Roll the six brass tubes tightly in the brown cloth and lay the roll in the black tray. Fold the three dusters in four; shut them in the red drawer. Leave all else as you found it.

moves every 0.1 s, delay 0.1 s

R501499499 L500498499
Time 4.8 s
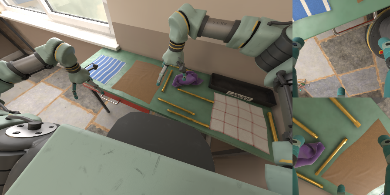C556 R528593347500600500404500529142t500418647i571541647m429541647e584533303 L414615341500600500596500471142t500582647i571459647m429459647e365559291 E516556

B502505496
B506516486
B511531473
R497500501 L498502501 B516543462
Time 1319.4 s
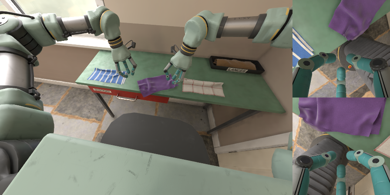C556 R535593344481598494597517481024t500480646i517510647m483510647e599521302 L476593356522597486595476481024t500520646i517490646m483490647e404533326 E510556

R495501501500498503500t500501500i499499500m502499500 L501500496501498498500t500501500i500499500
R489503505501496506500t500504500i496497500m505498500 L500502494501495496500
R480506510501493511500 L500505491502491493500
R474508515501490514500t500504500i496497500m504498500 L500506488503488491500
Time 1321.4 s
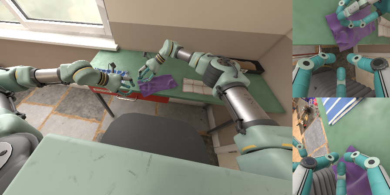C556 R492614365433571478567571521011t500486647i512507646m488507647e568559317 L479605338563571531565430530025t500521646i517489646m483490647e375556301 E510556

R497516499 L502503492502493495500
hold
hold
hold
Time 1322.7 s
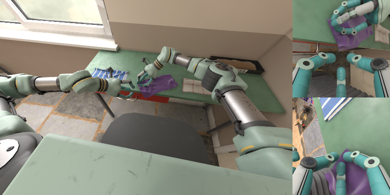C556 R491619361433571479567571521011t500486647i512506646m489506646e570564316 L479606337564567537558426533025t500521646i517489646m483490647e373560298 E510556

hold
hold
hold
Rm498503501
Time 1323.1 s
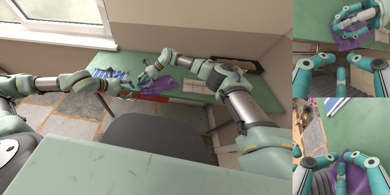C556 R491619358433571478567571521012t500486647i512507647m488507647e573564315 L479606337564567537558426533025t500521646i517489646m483490647e373560298 E510556

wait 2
Ri500502500
hold
L502500499
L505502500500499500500
L509507500
L513511501500497500500
Rm498503502 L515515502500497501500
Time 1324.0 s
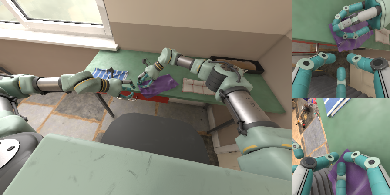C556 R492619358433571478567571521012t500486647i512507646m488507646e573564315 L480607337564567537558426534025t500521646i517489646m483490647e374561299 E510556

L517516502500496501500
L517516502500496501500e519515518
L518516502500495501500
L517517502499495501500
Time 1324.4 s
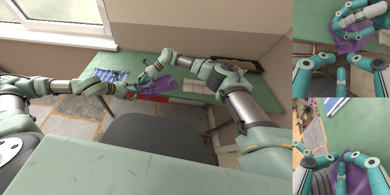C556 R491619358433571478567571521012t500486647i512507646m488507647e573564315 L485613338562568540557426536025t500521646i517489646m483490647e379566304 E510556

L518517502e520530510
L518516504500497500500e519544501
Ri501501501 L518515506500498500500e520555494
L515513507e520555490
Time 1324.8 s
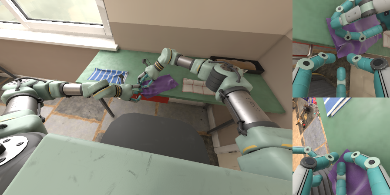C556 R491619358433571478567571521012t500486647i512507646m488507647e573564315 L490619339560568542556427539025t500521646i517489646m483490647e385574308 E510556

L512511507e518547489
Rm497503501 L509507505e515533492
hold
hold
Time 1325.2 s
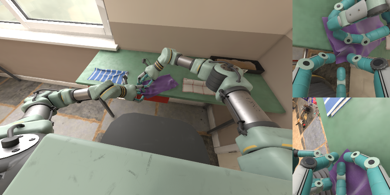C556 R491619358433571478567571521012t500486647i512507647m488507647e573564315 L494622341560568542556427540025t500521646i517489646m483490647e390589305 E510556

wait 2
Ri501501500
Lt500497500i497502500m504502500
L500500499t500496500i496503500e502506497
L500501499t500496500m504503500e503510495
